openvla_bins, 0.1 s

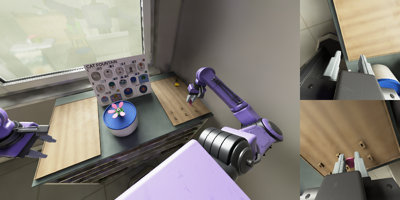R 281 1 698, -9 66 75, 100 6 6, 23. L -401 184 386, 0 64 77, 2 -77 64, 44. Base. Head -32 50. Camera 612, 0 -64 -77

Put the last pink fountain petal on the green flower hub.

110 129 120 131 103 99 0 128 128 128 128 128 128 120 128 128 128 128 128
